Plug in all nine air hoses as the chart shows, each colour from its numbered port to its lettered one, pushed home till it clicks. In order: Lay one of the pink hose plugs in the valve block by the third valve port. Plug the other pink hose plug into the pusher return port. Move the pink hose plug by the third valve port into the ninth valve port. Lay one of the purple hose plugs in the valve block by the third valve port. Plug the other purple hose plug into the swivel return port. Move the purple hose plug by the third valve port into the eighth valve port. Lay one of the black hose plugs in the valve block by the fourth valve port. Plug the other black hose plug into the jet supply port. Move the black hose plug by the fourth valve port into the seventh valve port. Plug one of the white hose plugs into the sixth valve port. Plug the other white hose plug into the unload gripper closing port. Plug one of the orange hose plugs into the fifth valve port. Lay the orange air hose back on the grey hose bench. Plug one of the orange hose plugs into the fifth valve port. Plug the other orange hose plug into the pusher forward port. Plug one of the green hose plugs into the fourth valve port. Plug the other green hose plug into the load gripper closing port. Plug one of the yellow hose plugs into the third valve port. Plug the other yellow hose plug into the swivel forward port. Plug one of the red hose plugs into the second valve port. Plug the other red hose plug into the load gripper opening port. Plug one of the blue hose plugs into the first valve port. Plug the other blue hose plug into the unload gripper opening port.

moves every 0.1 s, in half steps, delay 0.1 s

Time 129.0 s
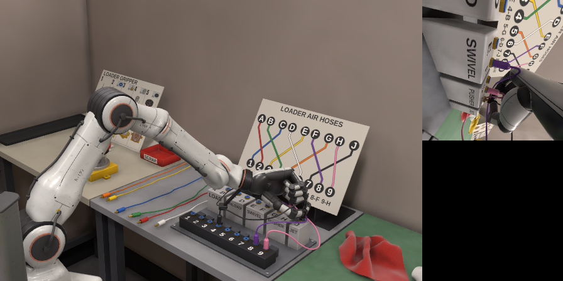C522 R574696596571540442565494576000t521554654i528579657m509564590r486561580l468559573e441606559

Rt504493500i497508499m500501511r500497512l501497509
R498506500498500500500t503492501i494509500m500500509r500498510l501498505
Rt502492501i497509501m499500509l500499503
Rt500496501i499503501m499500505r500500503l501500502
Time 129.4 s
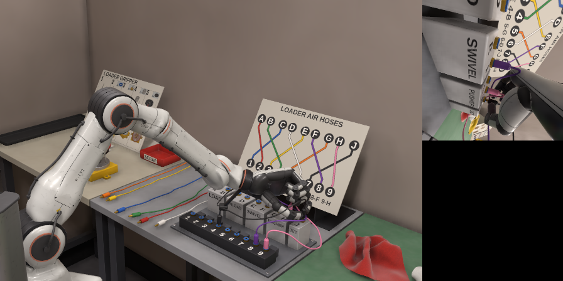C522 R574697596571539442565494576008t525546655i525588657m509562603r486558592l469556580e441606560

Rt500499500m499500505r500499502
Rt499501500i500499500m500500503l501500502
Rl500500502
R498498498500502498500t500501500
R500494498504504496500l500499502
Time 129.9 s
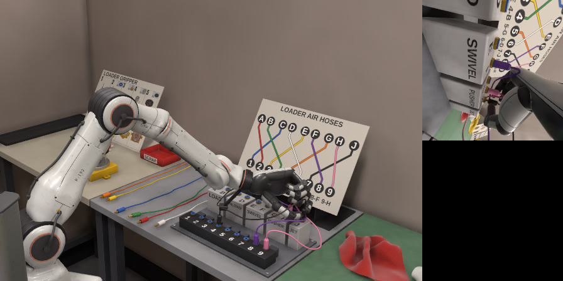C522 R574697596571539442566494575009t524545655i525589657m509562607r486557594l469556584e441606560

R502492500506506494500
R500492500504506494500
Rm500500499l501500500
R498496498m500500498
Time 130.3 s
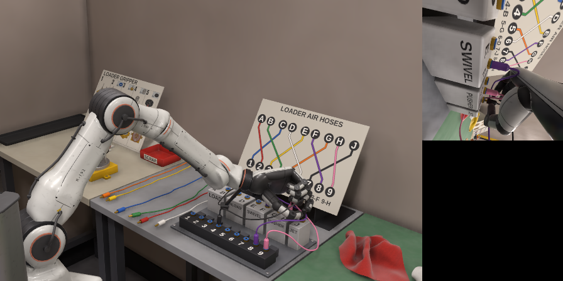C522 R575696596570539440568489573009t524546655i525589657m509562607r486557594l469555585e442607561

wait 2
Ri500499500
Rt500504500i501495500
hold
Rt500504500i501494500
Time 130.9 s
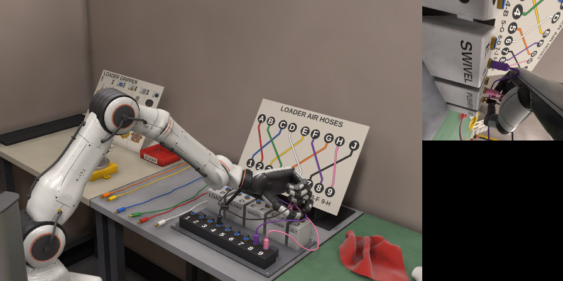C522 R575696596570539440568489573004t524548655i526585657m509562606r486557594l470555585e442607561

Rt500498500i500494500
Ri500494500
Rt500500499i500499499
Rt501511495i502491494m500500497r500501498l500500498
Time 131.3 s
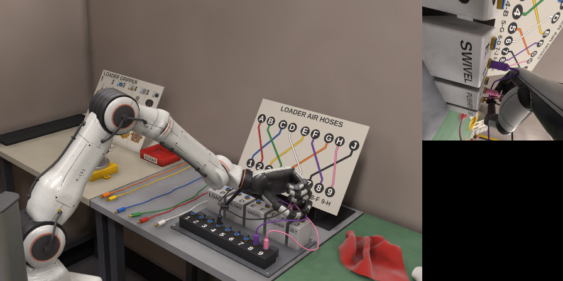C522 R575696596570539440568489573003t524547655i526580657m509561605r486557594l470555585e442607561

Rt502520491i503483489m500499495r500500496l501500496
Rt503521490i504481488m500500495r500500496
Rt503522490i504480489m500500495r500500496l501501496
Rt503523489i504480488m500500495r500500496l501501496
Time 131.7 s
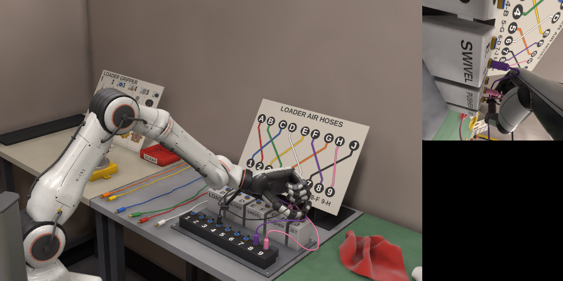C522 R575696596570539440568490573000t524550654i526577655m509562600r486557589l470556580e442607561

Rt504526487i505478486m500500496r500500496
Ri505477485m500500496r500501496l500501497
Rt504526486m500500496r500501496l500501497
R500496500m500500496r499501496l500501497
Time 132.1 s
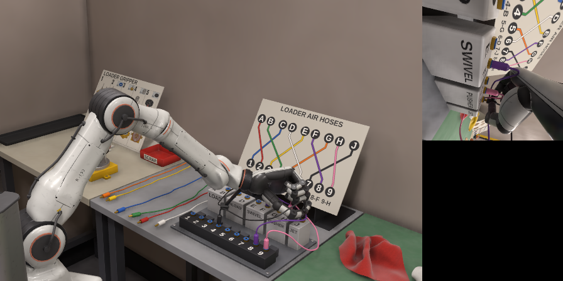C522 R575696596570539440568490573000t524551654i526577656m509562594r487557584l470557576e442607561

Rm500501496r499501497l500501497
hold
Rm500502498r500502498l500501498
hold
hold
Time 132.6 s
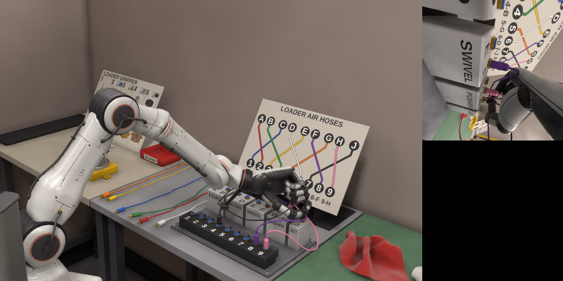C522 R575696596570539440568490573000t524551654i526577656m509564590r486559580l469559572e442607561

Rr499502499
R496496498
R494498496
R496500494
R496504494
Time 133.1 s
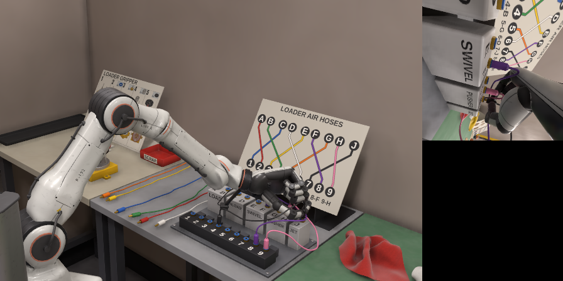C522 R574696596570539440568489573000t525551654i526578656m509564589r485561579l469559572e441607560

R494508496
R494512496
R494518494
R494522494
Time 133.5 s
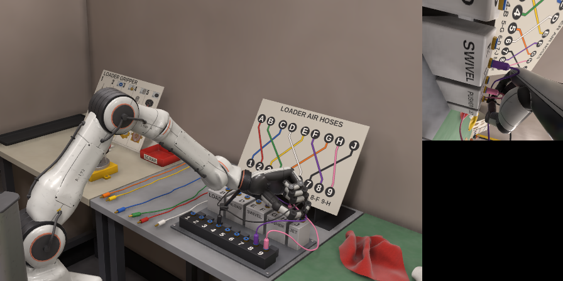C522 R574696596571538440568489573000t524552654i526578656m509564589r485561579l469559572e442607561

R494526494
R494530494
R494534494
R494536494
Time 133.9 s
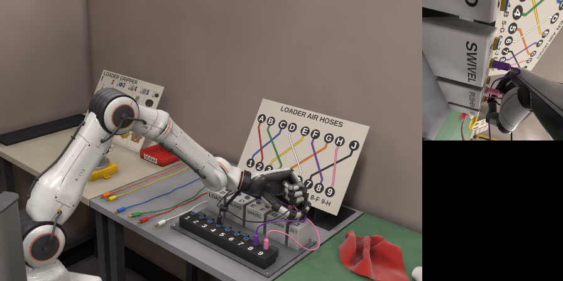C522 R574697596571539441568488573000t522553653i526579656m509564589r485561579l469559572e442607561

R494538494
R494538492
hold
R502500500500500500500
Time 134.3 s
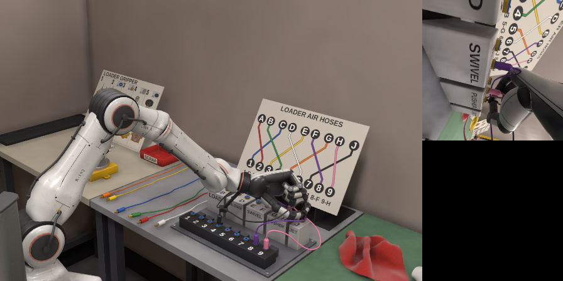C522 R574697596571539441567488573000t521553653i526579656m509564589r485561579l469559572e442607561

hold
hold
hold
hold
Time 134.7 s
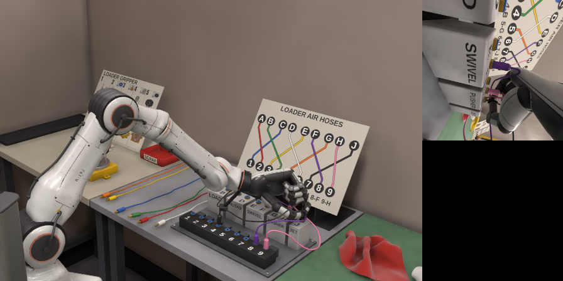C522 R574697596570540442567488573000t522552653i526578656m509564589r485561579l469559572e442607560

hold
R500502498
R500498496
R500494494
R500494492
R500496492
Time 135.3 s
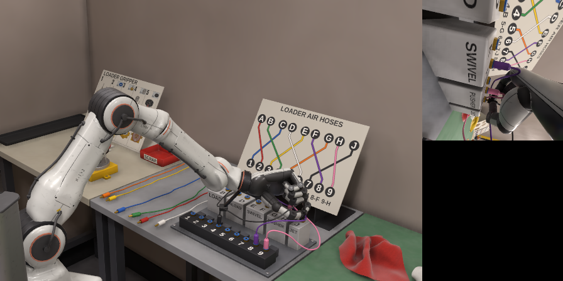C522 R574697596570540441567488573000t523553654i526579656m509564589r485561579l469559572e441607560

R500500492
R498506492
R498510492
R498514492
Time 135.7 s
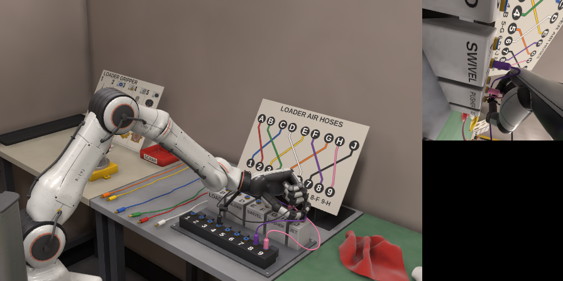C522 R574697596571539441567487573000t522553653i526579656m509564589r485561579l469559572e442607560

R498520492
R496524492
R496528492
R496532490
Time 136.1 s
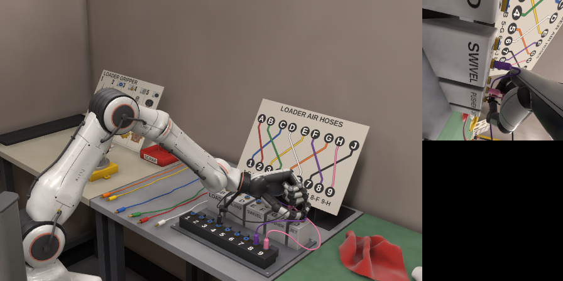C522 R574697596571539442567487573000t521553653i526579656m509564589r485561579l469559572e442607561

R496536490
R496542490
R500500500500500500500
hold
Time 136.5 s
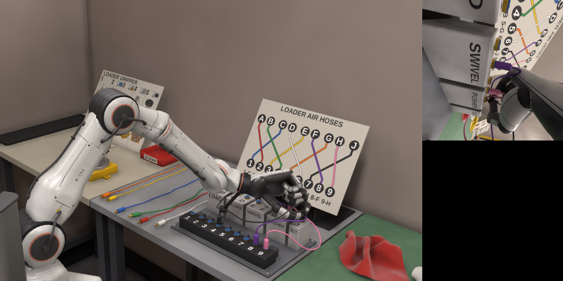C522 R574698596571540442567486573000t520553653i526579656m509564589r485561579l469559572e442607560

hold
R500502498
hold
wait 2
R498500500
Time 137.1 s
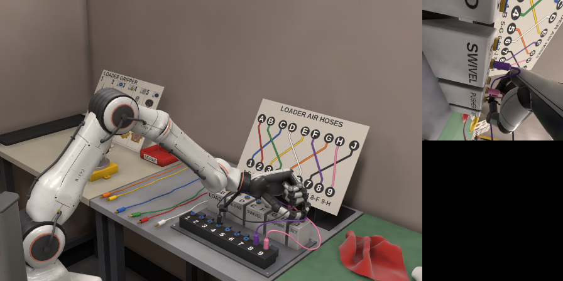C522 R574697596571540442567486573000t521553653i526579656m509564589r485561579l469559572e442607560

hold
R498500502
hold
hold
R496500502
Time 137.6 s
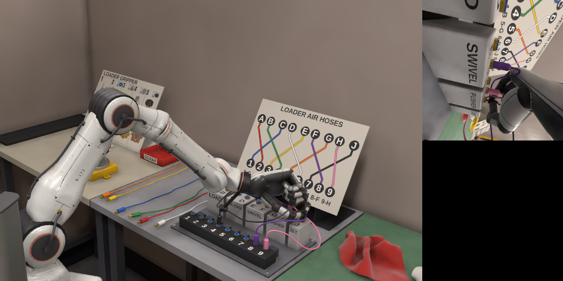C522 R574697596571540442567486573000t521553653i526579657m509564589r485561579l469559572e441607560

R496498504
R496498504
R494498506
hold
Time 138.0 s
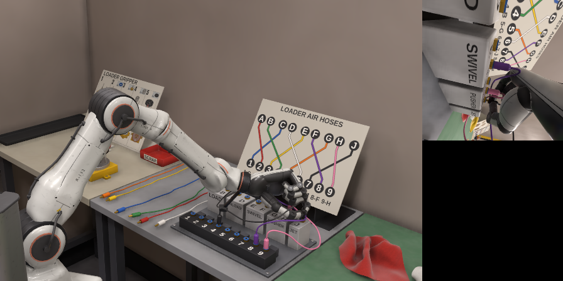C522 R574697596571540442567486573000t521552654i526578657m509564589r485561579l469559572e441607560

hold
R498500502t507525487i506475484
R500502498t506518491i504483489m500500503r500499502l501499502
R500500498t504504497i501497496m500498510r500498505l501497508
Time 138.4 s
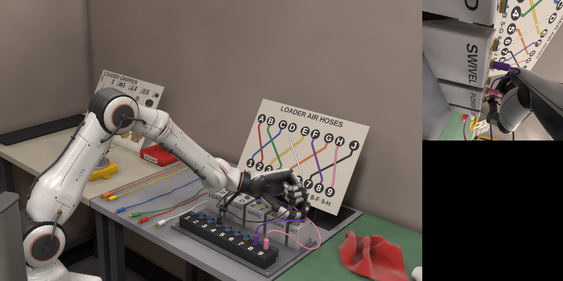C522 R574697596571540442567486573000t521552654i526578657m509564590r485560580l469559572e441607560

Rt503494500i499508499m500499508r500497511l501498507
R498498500496498500500t503493501i499510500m500499512r500498507l501498509
R498494500492498502500t502493502i499509501m500500510
R498492500492498504500t500497501i499504501m500499508r500500503
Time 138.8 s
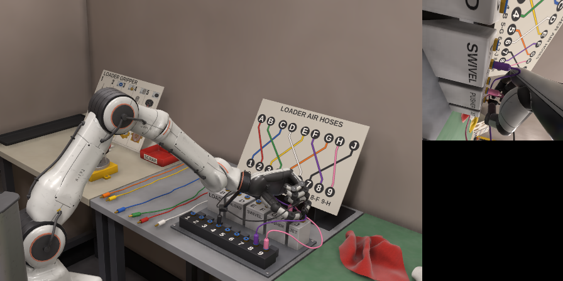C522 R574696596571539442566489574008t524546654i525588656m509561604r486557589l470555583e441607560

R498492502492496502500i500499500m499501505l500500502
Rt500501500r500500503
Rm500501500r500500502
R498498498500500500500m500500498r500500502
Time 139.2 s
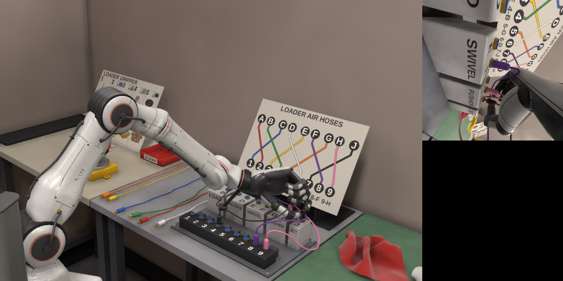C522 R574696596572538441565493575008t524546655i525588657m509562607r486557593l469555585e441606560

hold
Rm500500498
Rm500500499
hold
hold
R496496498
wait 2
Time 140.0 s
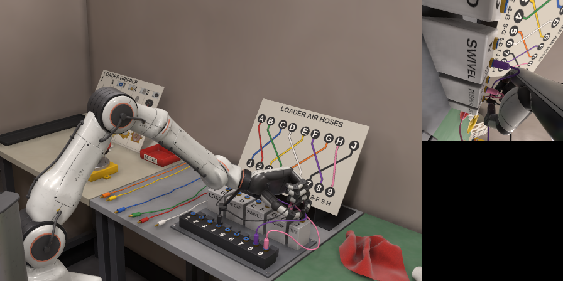C522 R574696596572538441565493575007t524546655i525587656m509562606r486557594l469555585e441606560

hold
R498496500496502502500t500505500i500495500
R500496500492502504500
R498496500494500504500i501495500
R498498500498500502500t500503500i501495500
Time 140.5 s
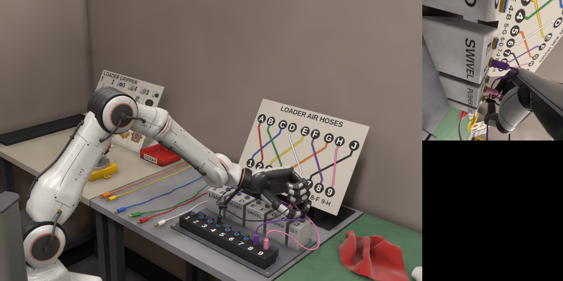C522 R574695596570537439566497575001t524550655i525583657m509562605r486557594l469555585e441606560

Rt500497500i501495500
R498498498t500499499i500499499
R496498498t500502498i500499498m500500499r500500499l501500499
R496498500t500505498i500497498m500500495r500500496l501501496
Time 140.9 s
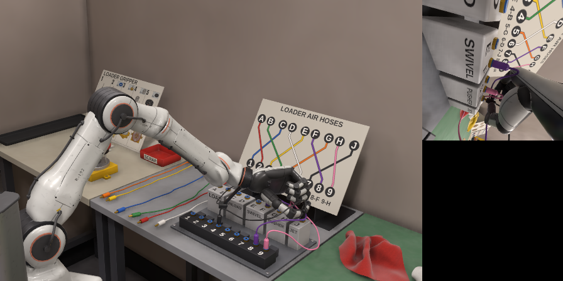C522 R574695596570538439566497575001t525549654i526580656m509562605r486557594l469555585e441606560

R496498502t501506498i501495498
Rm500500495r500500496l501501496
R496498500t501505498i501495498m500500496r500500496l501501496
Rm500500496r500501496
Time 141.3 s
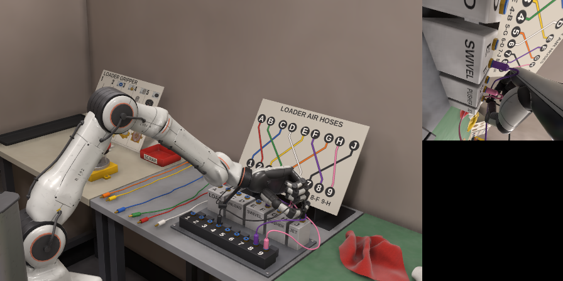C522 R574695597570537439566497575000t525552654i527579656m509562599r486557589l470557580e441606560

Rm500500496r500501496l500501497
Rm500500496r500501496l500501497
Rt500505498m500500496r500501496l500501497
Rt501510496i501490495m500501497r499502498
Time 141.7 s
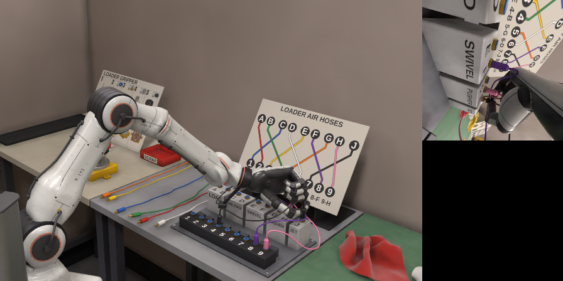C522 R573695597570538439566497575000t525552654i526579656m509562594r486558584l470558576e441606560

R496498500t502517492i503484491m500501499r499502499
Rt502515493i503486492m500501498r499502498l500501499
Rt502513494i502487493m500501497r500501497l500501498
R494504498t502516492i501483490
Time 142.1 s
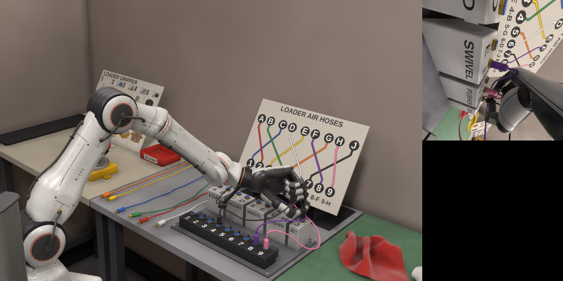C522 R574695597570538439566497575000t524553654i528580657m509563591r485560581l469559574e441606560

R494506498t503518491i503481489r500501498
R494510498t503521489i503479487
R494512498t504524487i505477486
R494516496t505526486i506475484
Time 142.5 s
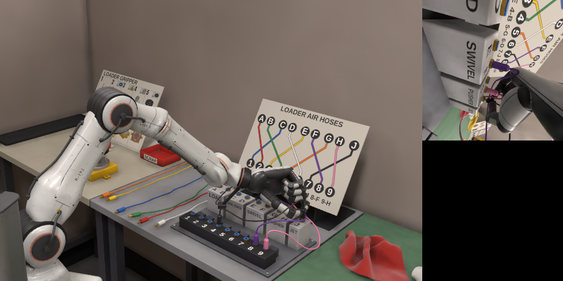C522 R573696597570537440566497575000t524553654i526580657m509564589r486561579l469560572e441606560

R494520496t505526485
R494524496i506474483
R494528496
R494532496
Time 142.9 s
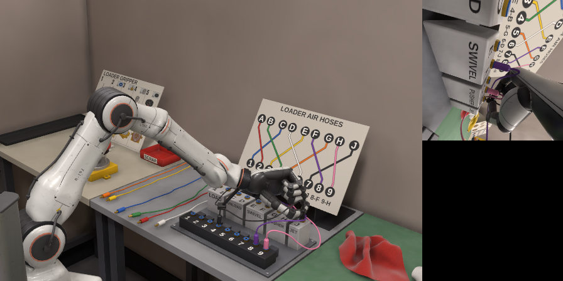C522 R573696597570538440566496575000t523554654i526580657m509564589r486561579l469560572e441606561

R494536496
R494538496
hold
hold
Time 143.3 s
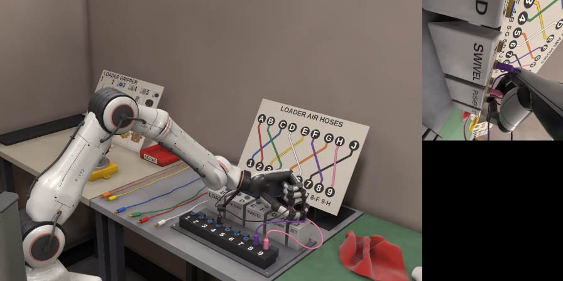C522 R573698597570539441566496575000t521554654i526580658m509563589r486561579l469560572e441607561

hold
R494514498
R496502500t506519490i505480487m500500503r500499502l501499502
R498498500t504505496i502494494m500498509r500496505l502497507
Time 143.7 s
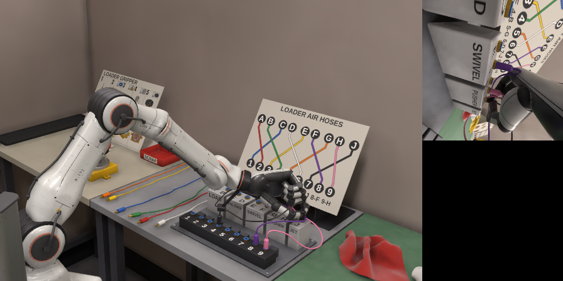C522 R573698597570540441566496575000t522554654i526580658m509563589r486561579l469560573e441606560

R494496502t503493500i500506498m500497509r500497511l501498507
R480478510t502491501i499508500m500499512r500499507l500499505
R462462522t501491501i499508501m500501510r500500504l500499502
R434458527498498498500t500496501i499504501m500502508r500500503l500500502
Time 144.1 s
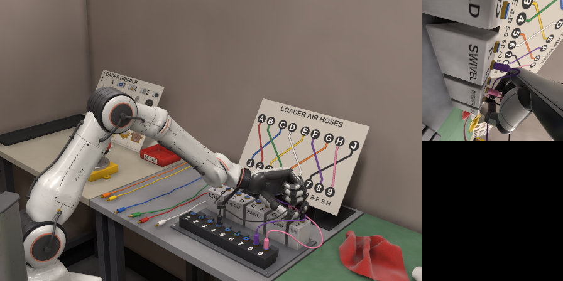C522 R570695598570539440566497575005t525547655i525587656m509560601r486558589l469557580e438604560

R410464523498496500500i499500500l500500502
R390476517498496500500t500501500i500498500m500500501r500500503l500500502
R380490514498496500500m500500499r500500502l500500502
R376498512498494502500r500500502l501499502
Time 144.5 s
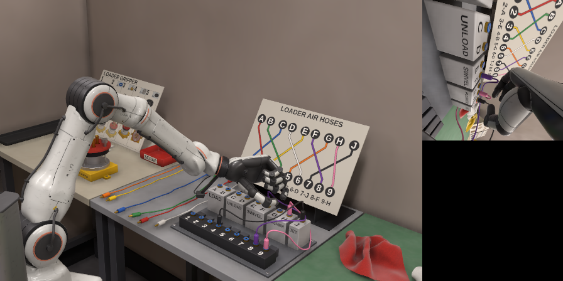C522 R550689604573538443563497578009t525545655i525589657m509562606r486557592l469557583e424597555

R374498510498494502500
R374500510498494502500l501499501
R376508510498494504500
R384522508498496504500
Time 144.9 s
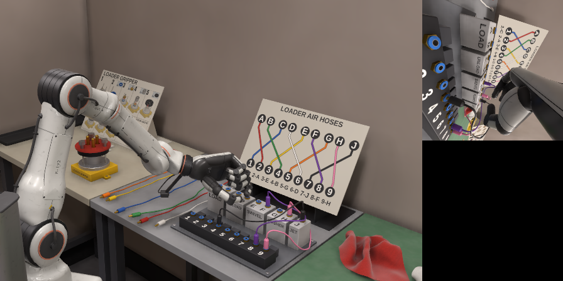C522 R523689607576538448557498582008t525546655i525588657m509562605r486557594l470555584e411591548

R404538503498496502500
R452554493498498502500
R500562480498500502500
R524554476
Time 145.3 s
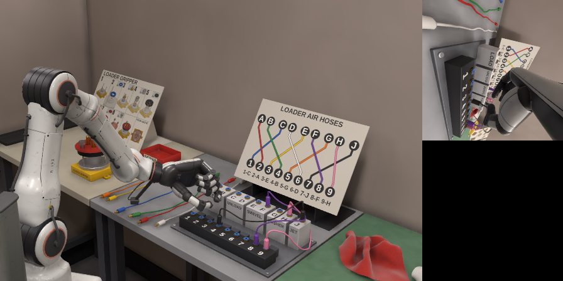C522 R508698607578539450554499584008t525546655i525588657m509562605r486557594l470555584e410592551

R524540480
R514520488
hold
hold
